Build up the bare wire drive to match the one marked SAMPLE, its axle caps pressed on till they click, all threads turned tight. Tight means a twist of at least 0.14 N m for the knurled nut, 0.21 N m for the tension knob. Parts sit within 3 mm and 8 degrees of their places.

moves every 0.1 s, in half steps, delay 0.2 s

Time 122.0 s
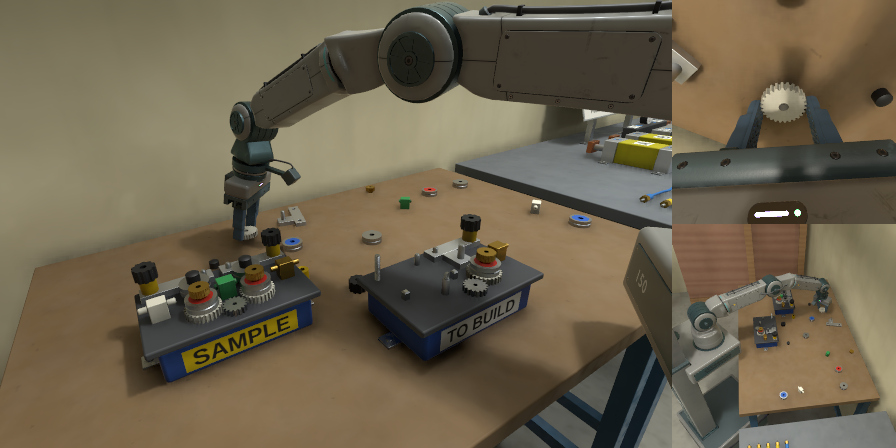C524 R450580429476597506476500403046e528491372

R579470431501474498500
R583470427499472497500
R583472427499470497500
R585472427498470499500
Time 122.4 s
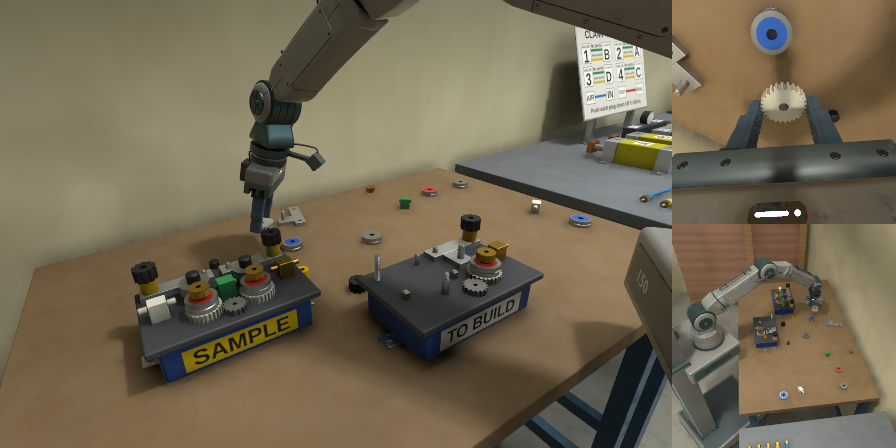C524 R463573417475597503494501400046e536466367

R583474427498470499500
R584472429498470499500
R582472428499470497500
R582472428499472497500
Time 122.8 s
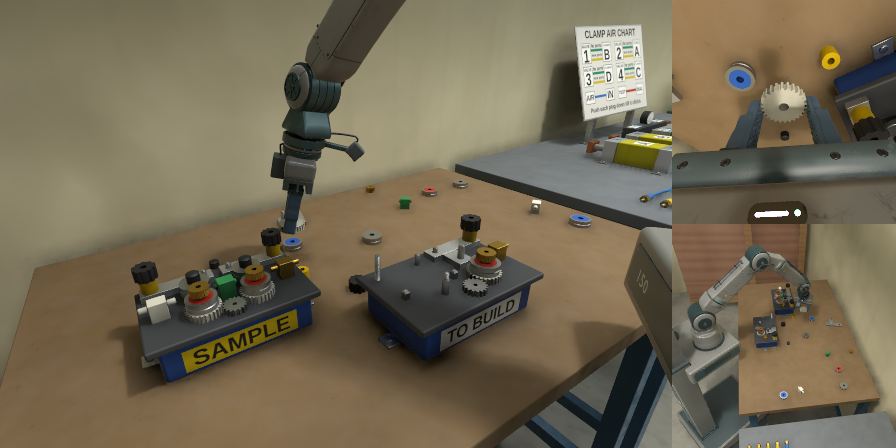C524 R480567402475597497514501401046e549449364

R582474428498472499500
R584472429498472499500
R584472429498470499500
R582474428500470500500
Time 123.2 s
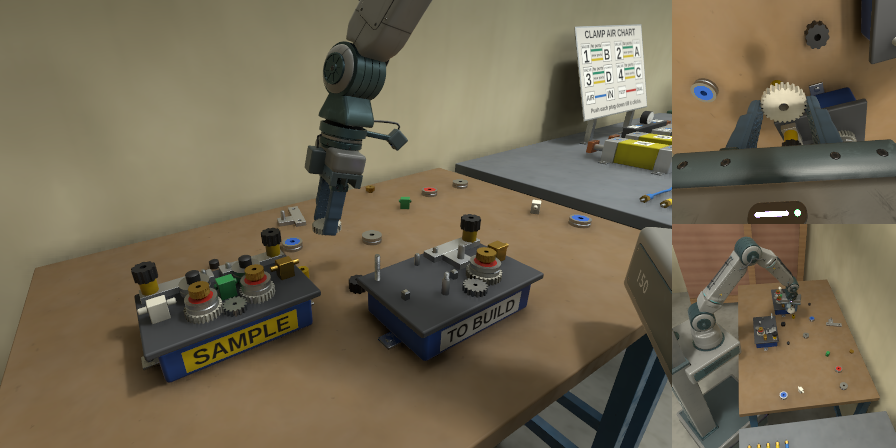C524 R497562387476597493534501406046e561437360

R582480428498470499500
R584486429499470497500
R585492427499470497500
R583500427500472500500
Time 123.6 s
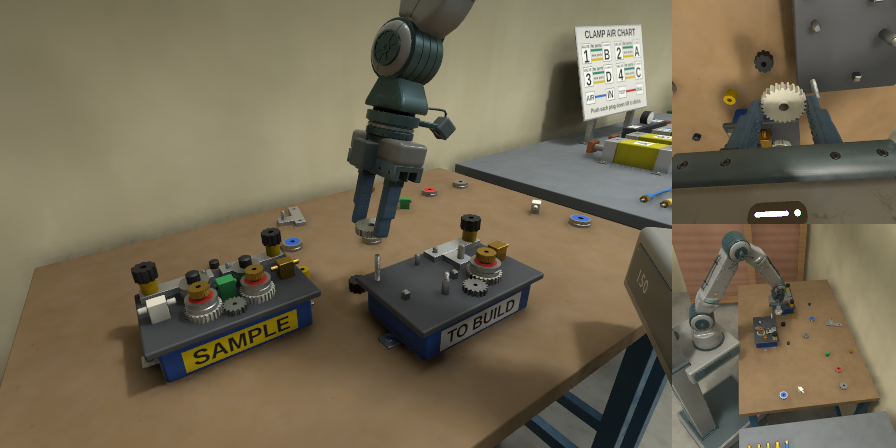C524 R513557372478597488553501415046e574428354

R580508429500472500500
R561518448498478499500
R531526472498488499500
R509524493
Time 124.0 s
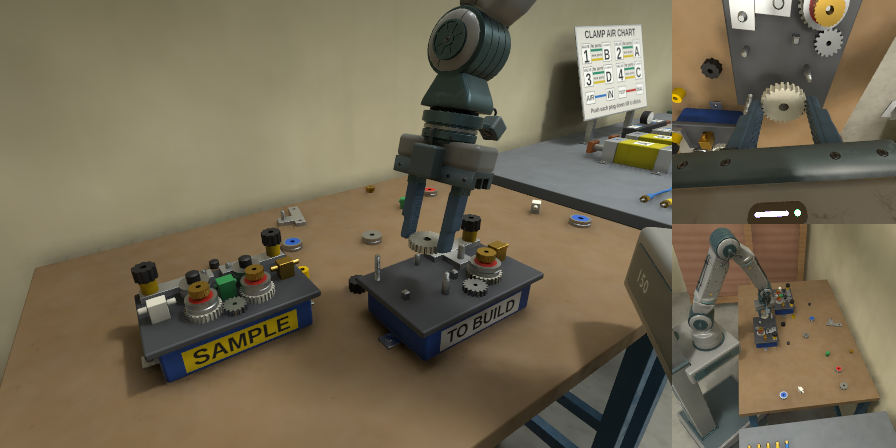C524 R530557357481597484569501427046e581424350

hold
hold
R500500500
hold
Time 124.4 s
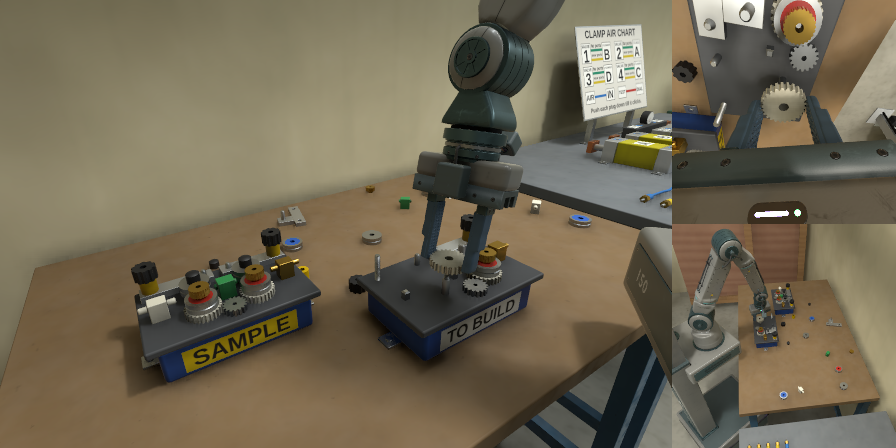C524 R532561355482597483571501429046e580425352

R498506499
R498512499
R498520499
R500522500
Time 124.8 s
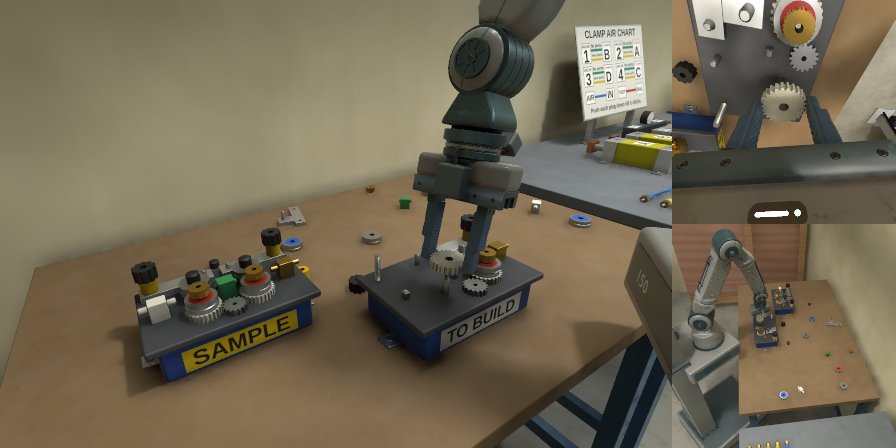C524 R532562355482597483571501429046e579426353

R500526500
R500530500
R500532500
R500528500501500498500
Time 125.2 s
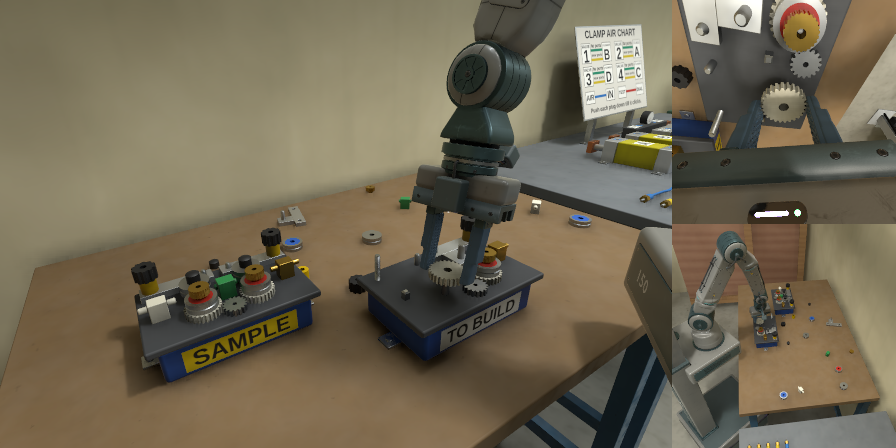C524 R532567355482597483571501429046e576429358

R500518500
R500508500
R502502501
hold
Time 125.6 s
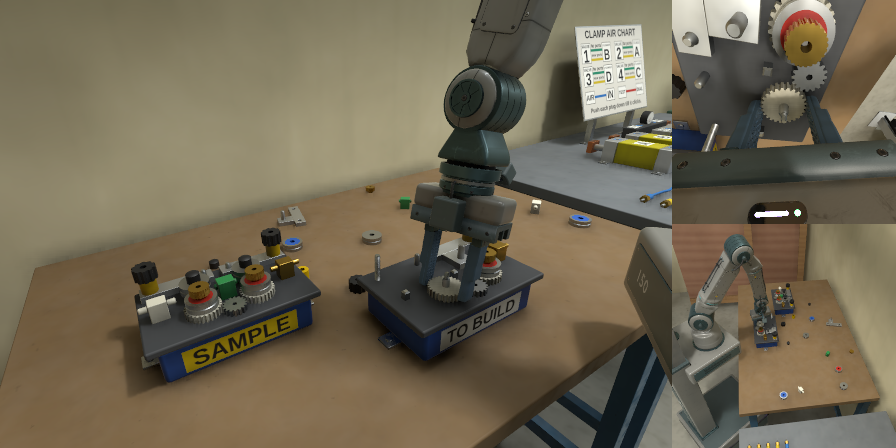C524 R532572355483597483571500429046e573432361

R500500500500500500510
R500500500500500500506
hold
hold
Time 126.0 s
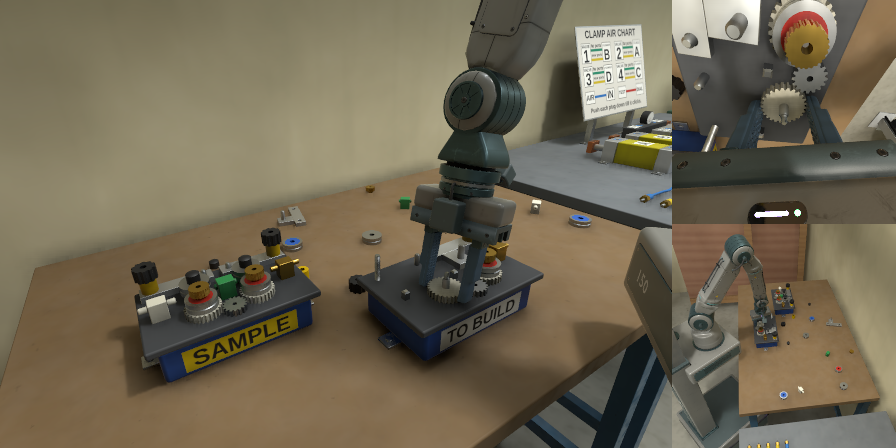C524 R532572355483597483571500429054e573432361

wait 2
R502470501
R501440507
R507422535503502499500e550454439
R511428566501504498500e544466451
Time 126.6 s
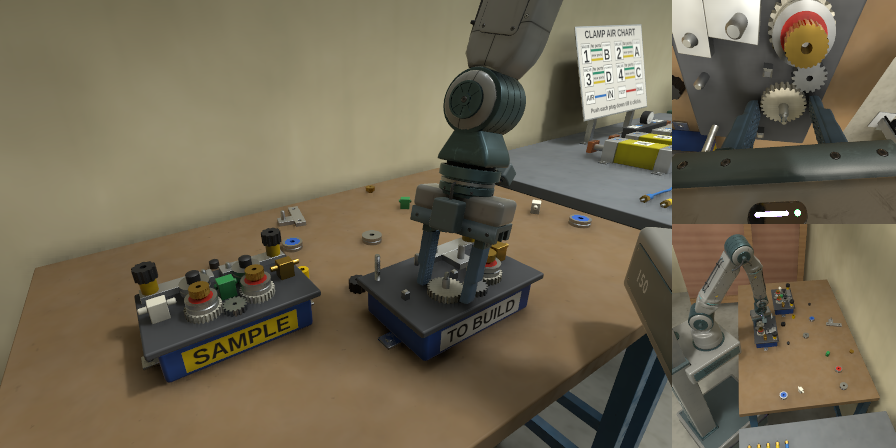C524 R532568355483597483571500429052e577428357

R516444591502506496500e534482475
R518462601504506495500
R519480608504506495500
R518494612504506495500
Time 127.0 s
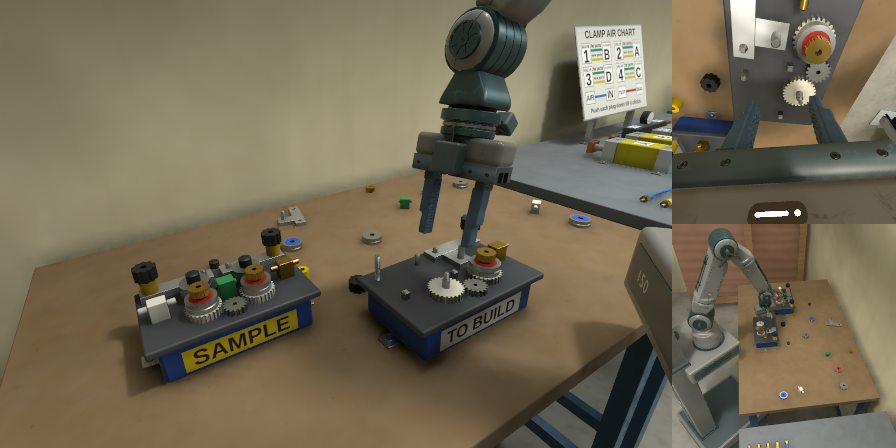C524 R535555369484598485569500427052e584424350

R521502615504506495500
R520504613504506495500
R521512611504506495500
R519520610504506495500
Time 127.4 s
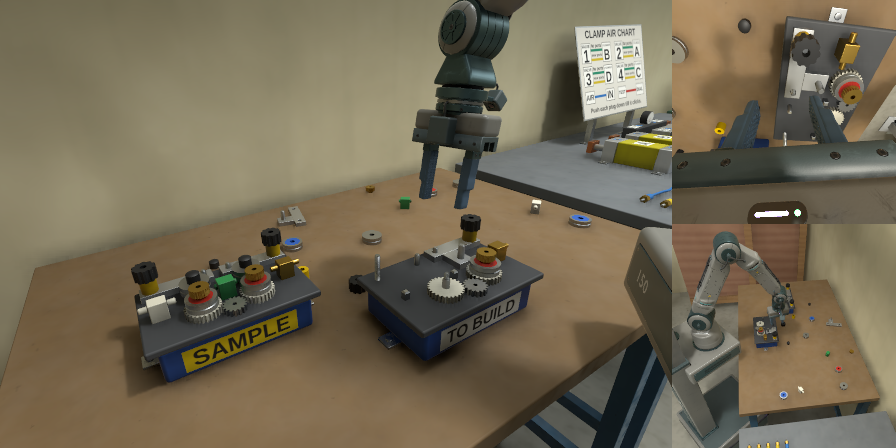C524 R539553392487598489565500424052e584427359

R519526610506506496500
R519528610506508496500
R519530608504506495500
R519532608504506495500
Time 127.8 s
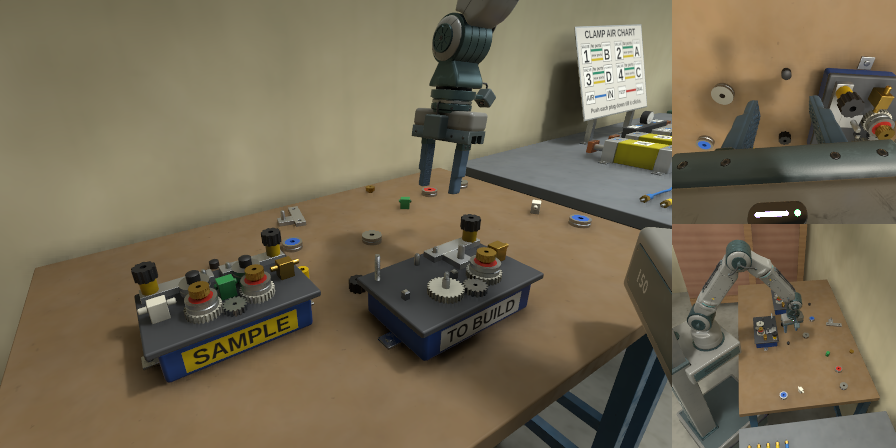C524 R543557414489599492562500422052e583435371

R519530608504506495500
R519530608506508496500
R519530608506508496500
R519530608504506495500
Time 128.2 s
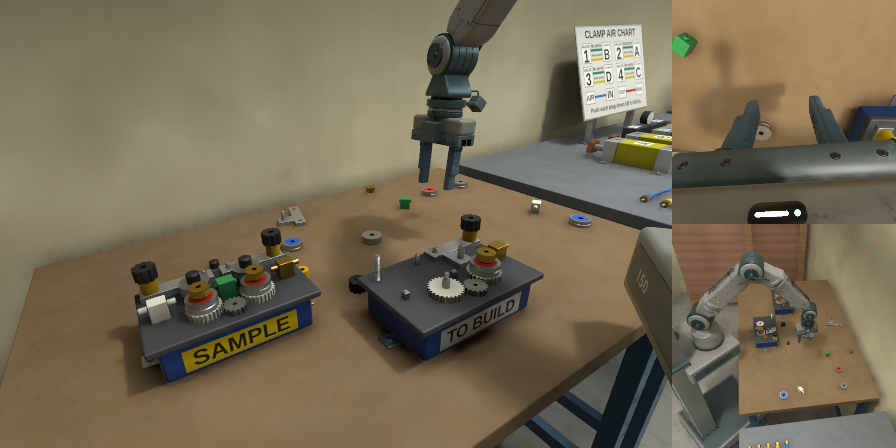C524 R548563436493600494559500419052e581446384

R519530610504506495500
R519530610504506495500
R519530608504506495500
R520530606504506495500
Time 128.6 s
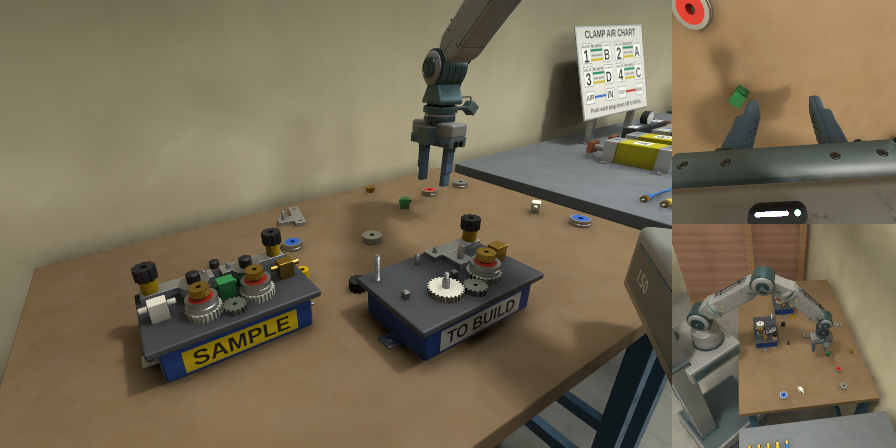C524 R552570458496600497555500416052e580461395

R517536603504506495500
R517540594506506496500
R509540560
R504536526503502499500
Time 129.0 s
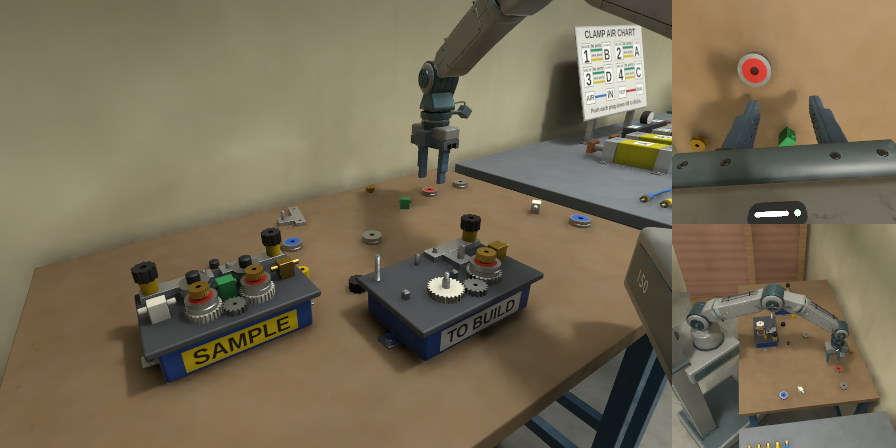C524 R556576480499600499551499414052e580483405

R500522504
hold
hold
hold
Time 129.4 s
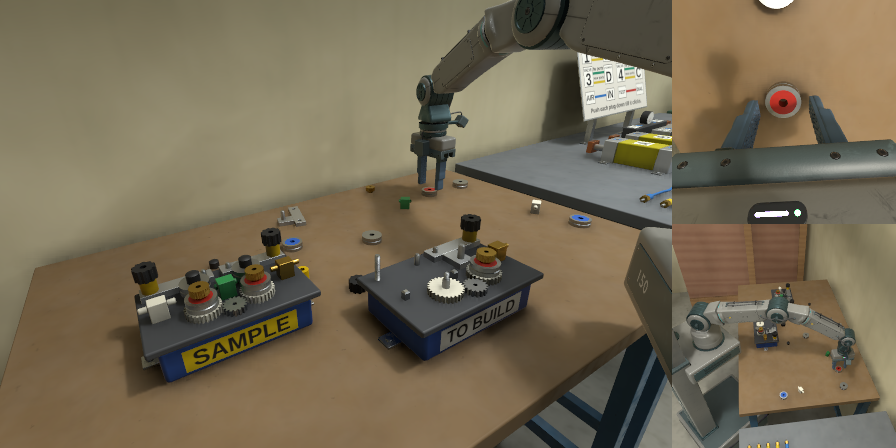C524 R557582485500600500550500414052e580490407

R498500499
hold
hold
R498500499
hold
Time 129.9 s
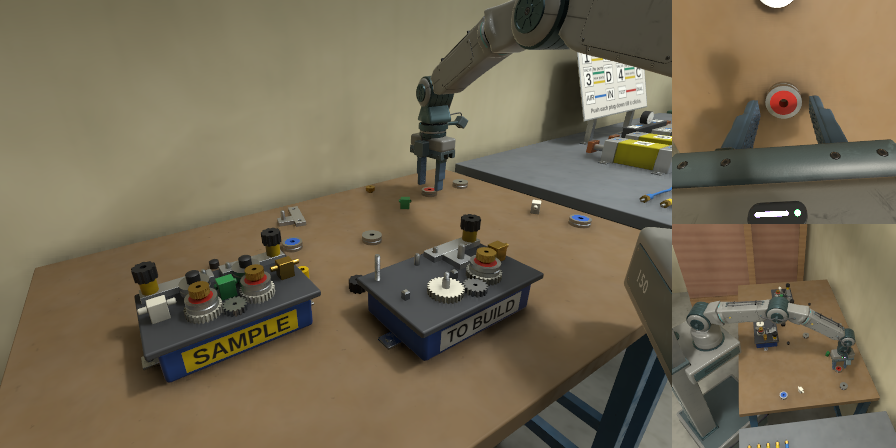C524 R557582485500600501550500414052e580490407

hold
R502500501
R502502501
R502514501
R502526501
R501526498
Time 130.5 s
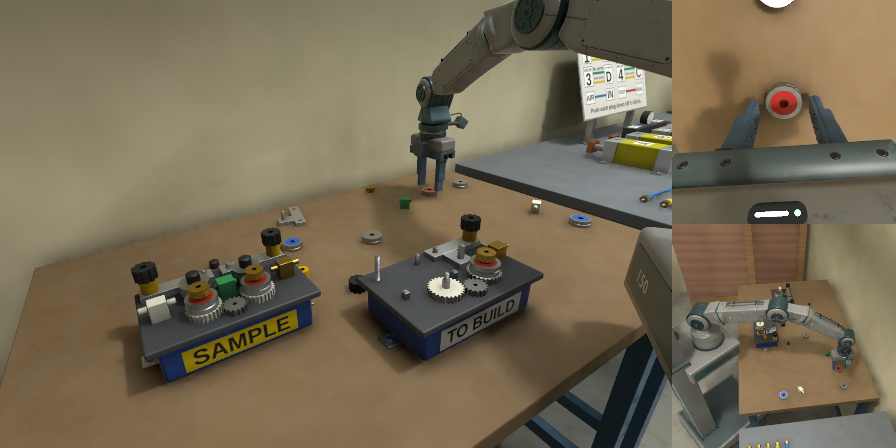C524 R557583485500600501550500414052e580491407

R500514500
R500504500
hold
R500500500
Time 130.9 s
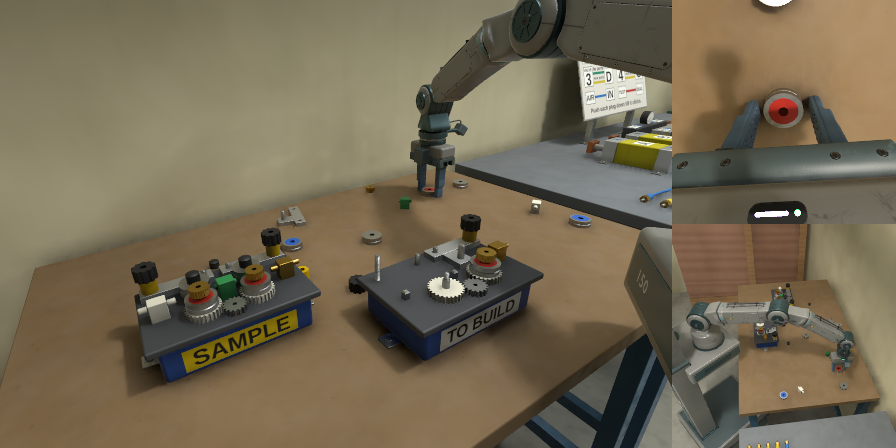C524 R557587485500600500550500414052e580493407

R500500500500500500460
R500500500500500500460
R500500500500500500460
R500500500500500500490
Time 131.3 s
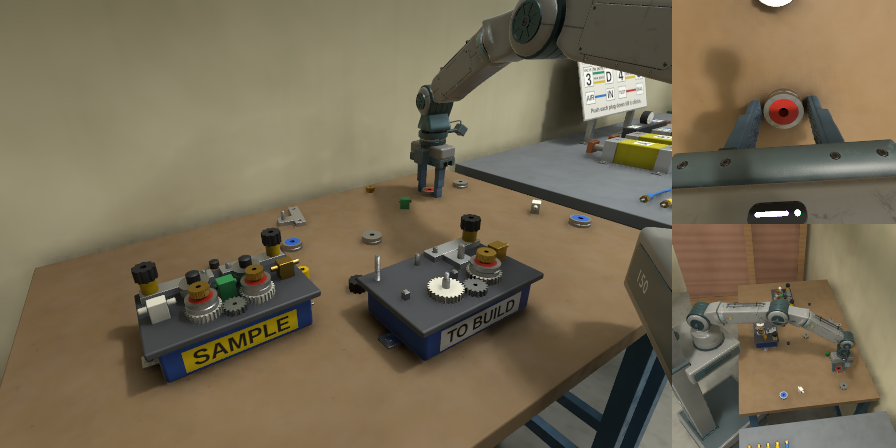C524 R557587485500600500550500414039e580493407

R500500500500500500490
R500500500500500500490
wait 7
R502498501
hold
hold
hold
R498472490
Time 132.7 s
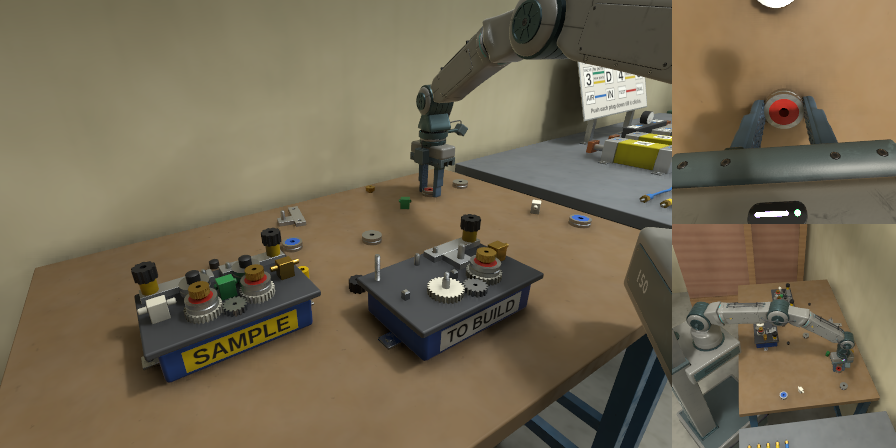C524 R558587485500600500550500414039e580493408

R495446476
R489436443
R484452409
R481462390
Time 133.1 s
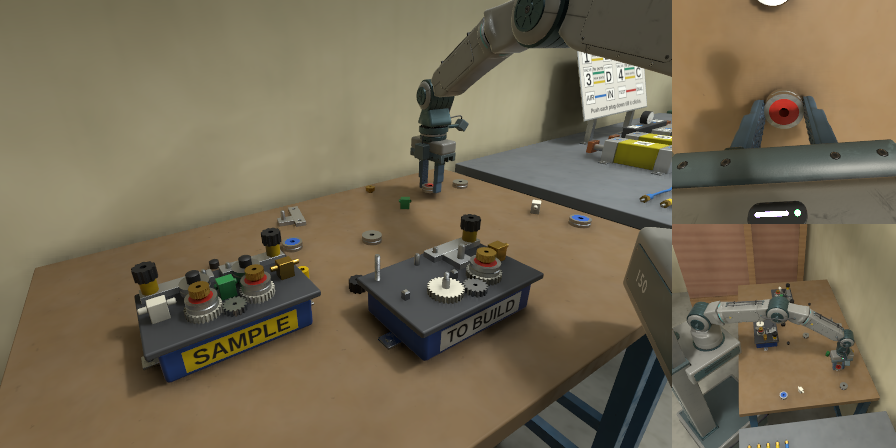C524 R557580482500600501550501413039e580481404

R481466386e484396441
R480468387
R480468387
R480468387
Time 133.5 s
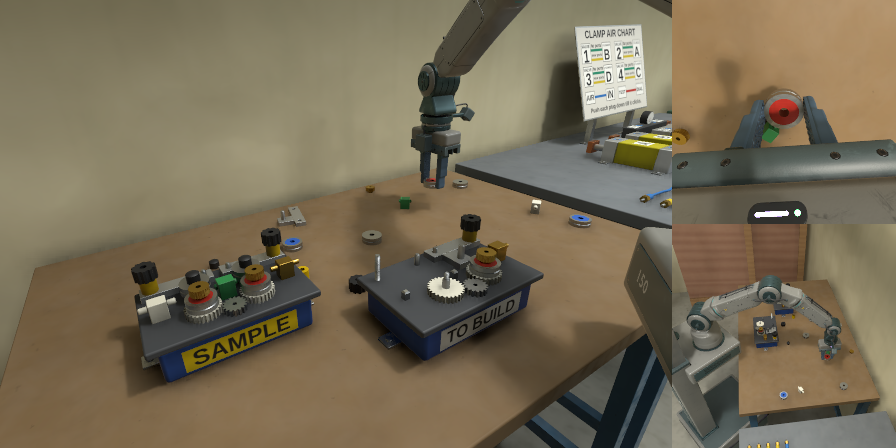C524 R553573461500600501550501414039e577459392

R482468388
R482470388
R481470390
R481470390
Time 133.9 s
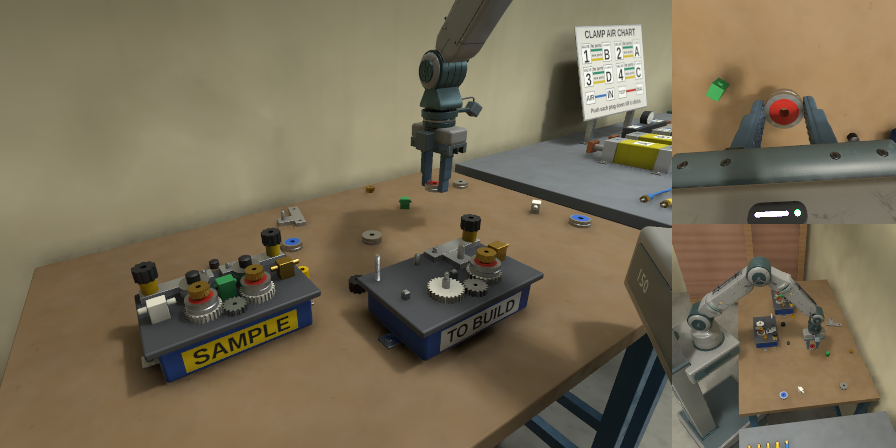C524 R549567438500600501550501413039e575444379

R479470389
R480470387
R480470387
R480472387
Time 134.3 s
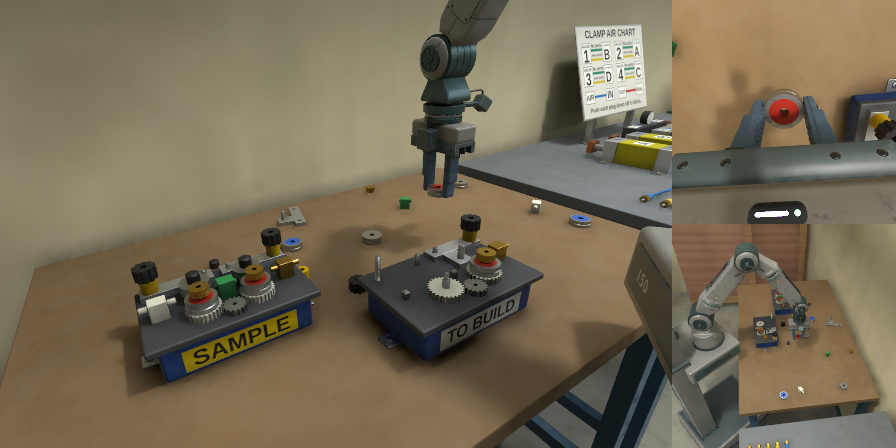C524 R544561416500600501550501413039e575433365

R480478387
R479490385
R479502385
R479508385
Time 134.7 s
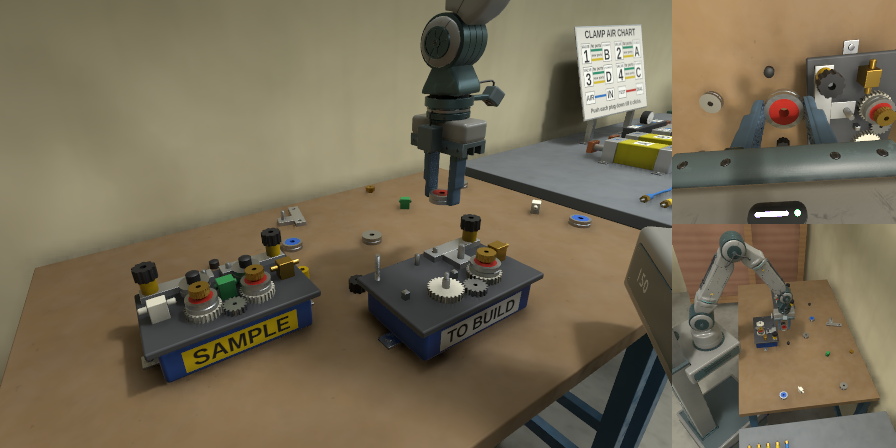C524 R540556393500600501550501413039e575426351

R480510387
R482510388
R483512397
R488518425
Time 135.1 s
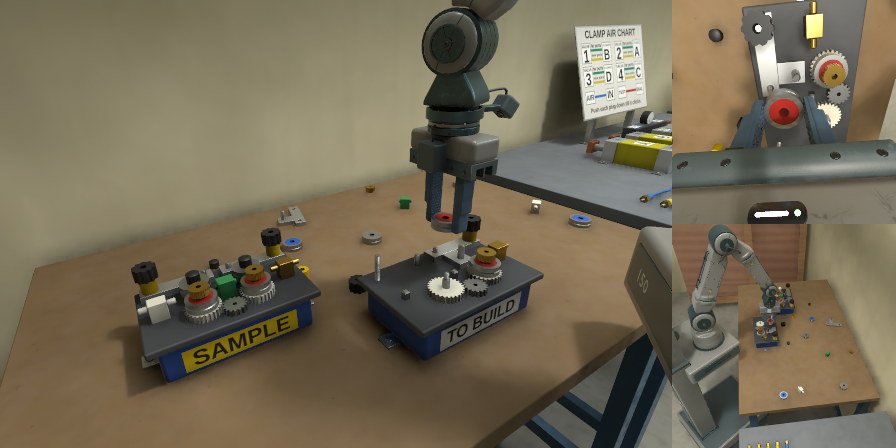C524 R535557369500600501550501413039e573424341

R491522459
R497516486
hold
R502500501
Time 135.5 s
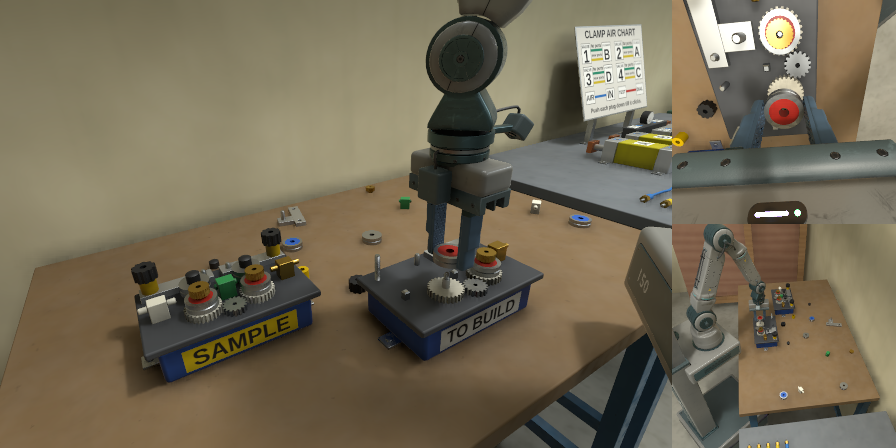C524 R533561356500600500550500413039e569424338

hold
R500502500
R498508499
R498516499
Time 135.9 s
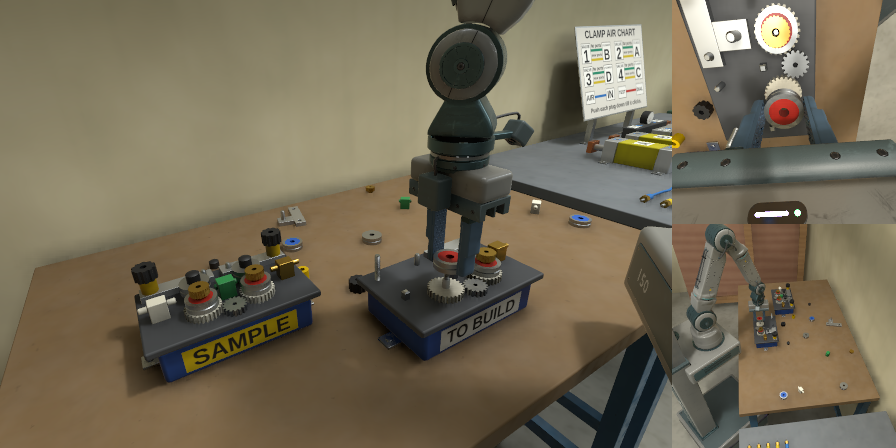C524 R533562356500600500550500413039e569425338

R498524499
R500526500
R500526500
R500526500
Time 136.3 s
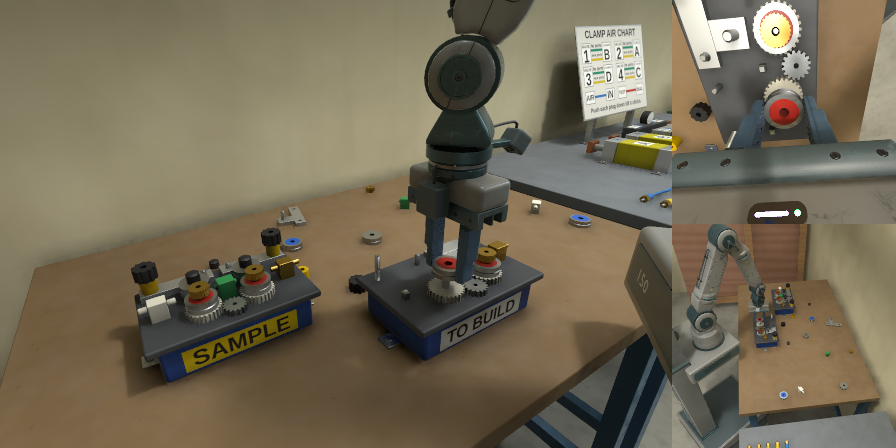C524 R533566356500600500550500413039e565427340

hold
R500506500
hold
hold
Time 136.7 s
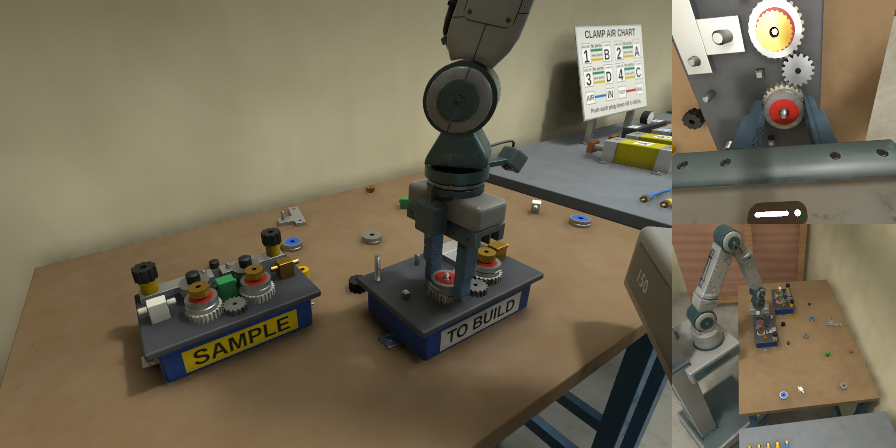C524 R532570356500600500550500413039e562429342

R500502500500500500510
R500502500500500500505
hold
hold
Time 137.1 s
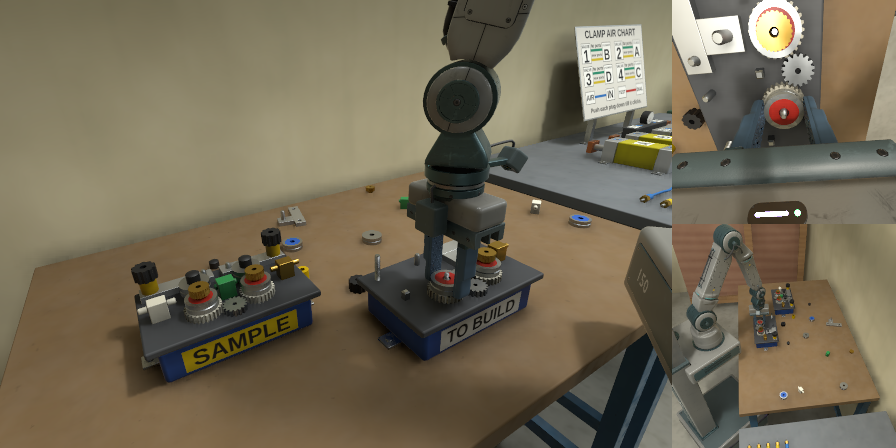C524 R532570356500600500550500413049e561429342

hold
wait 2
R502468501
R501442509500502500500
R497448544499514502500
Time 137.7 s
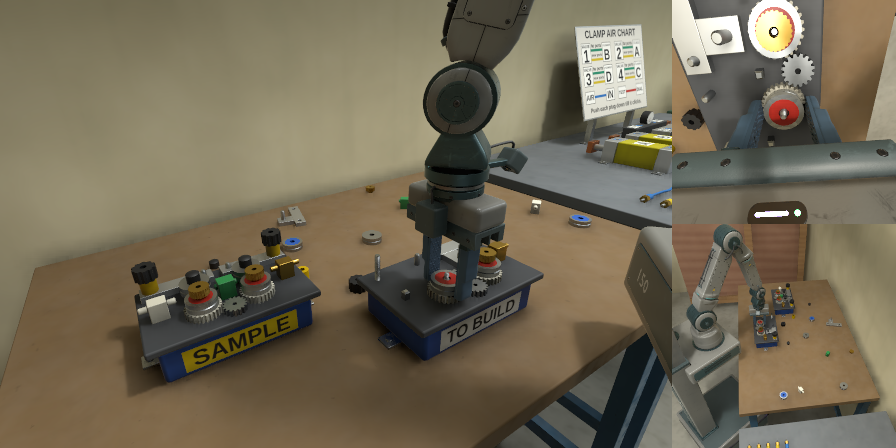C524 R532568356500600500550500413044e563428341

R491478583498526506494
R486502609496534505500e499518549
R489510615498538506500e489524556
R487514612500538506500e488528560
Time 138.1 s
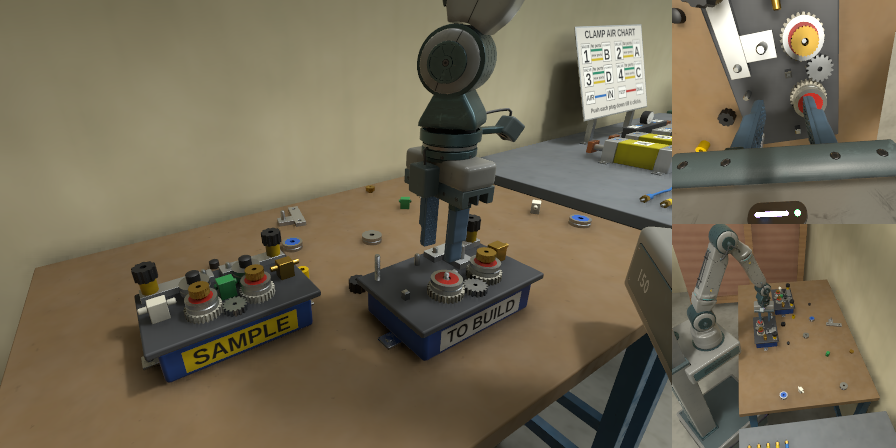C524 R531562370497600499536500407038e569427345

R487516614499536508500e491530563
R487516614499536508500e491534561
R487514612500536506500
R487514612501536507500
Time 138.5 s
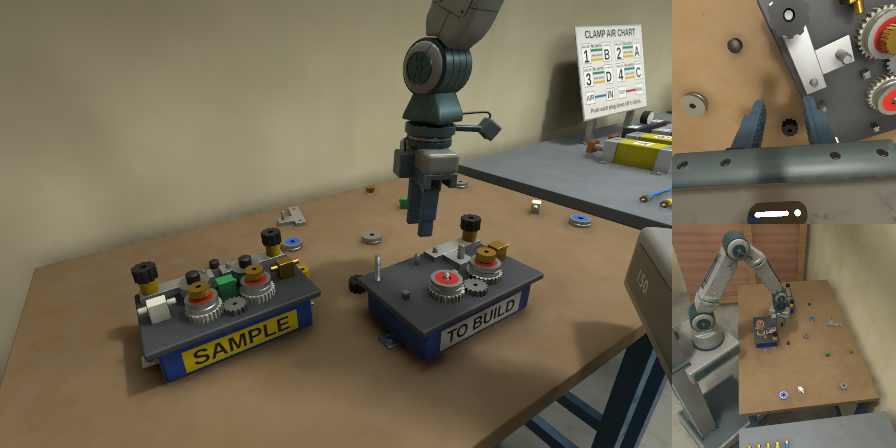C524 R529565393492600499511500401038e567433358

R487516614501536507500
R489516615501538507500
R487514612503538508500
R487514612503536508500
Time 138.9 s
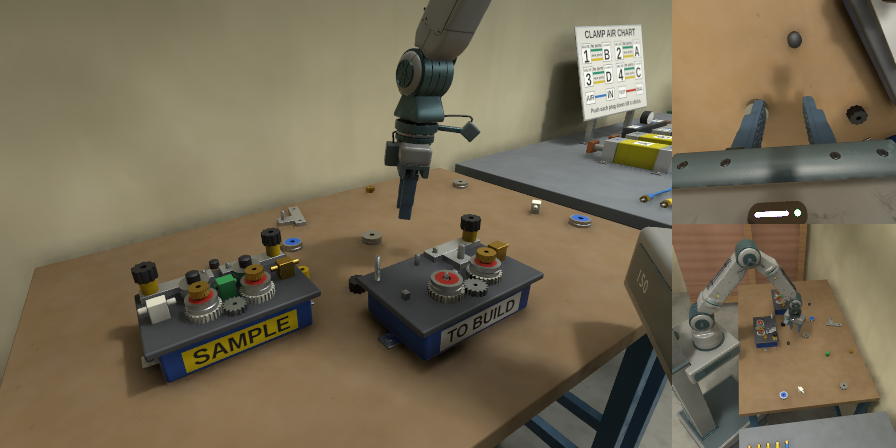C524 R527568416488599502485500401038e565441369

R487514612503536508500
R487516614503536508500
R487516614504536506500
R487516612504536506500
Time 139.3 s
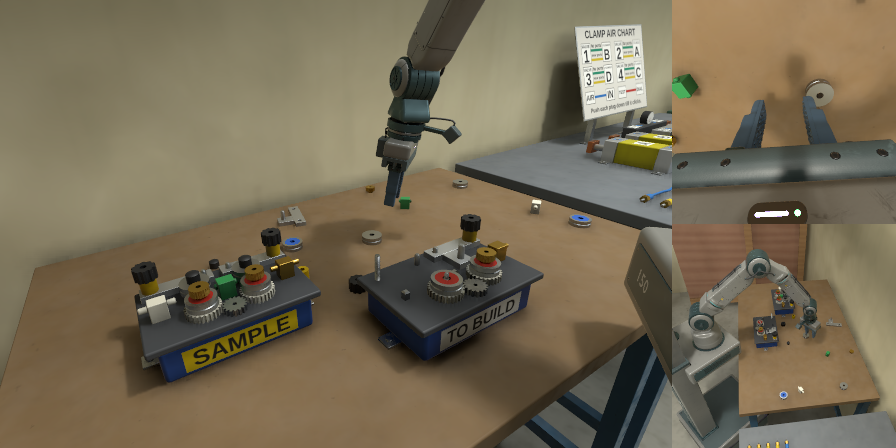C524 R525571439484598507460500408038e563451379

R487514612504536506500
R487514612506538507500
R487514614506538507500
R487516614507536505500
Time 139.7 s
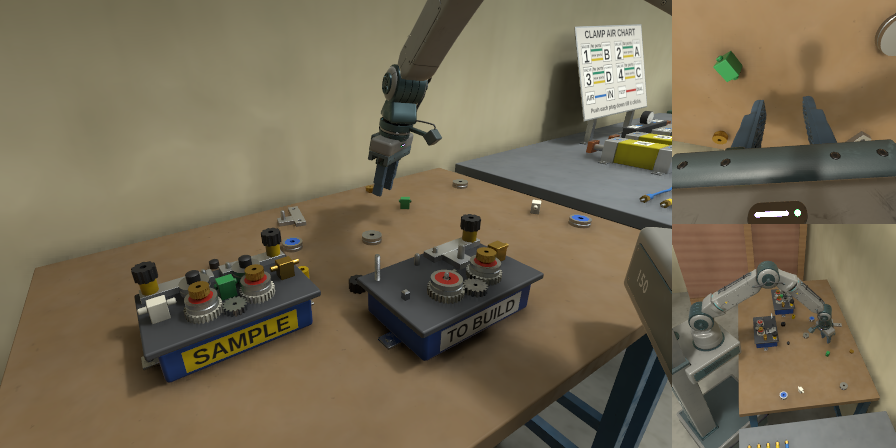C524 R523574462483598514438500422038e560465388

R489516615507536505500
R489516608507534505500
R489516597507532505500
R492520570506524502500
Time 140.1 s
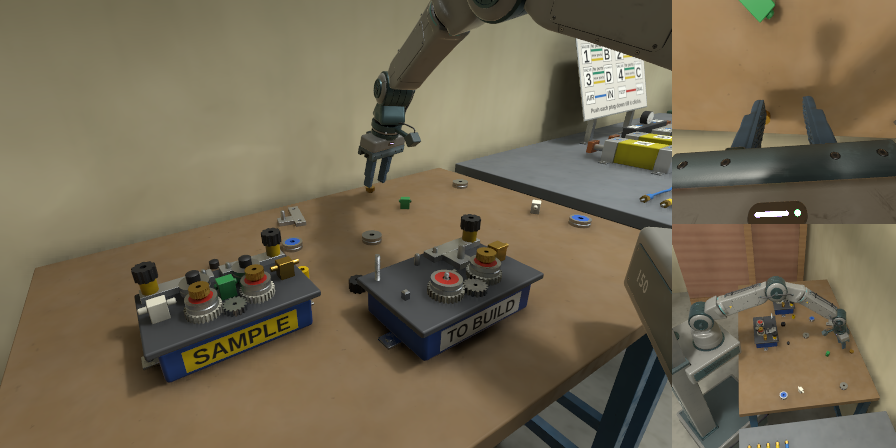C524 R521577485484596522420500440038e558485396

R494524541504514502500
R497518518
hold
hold
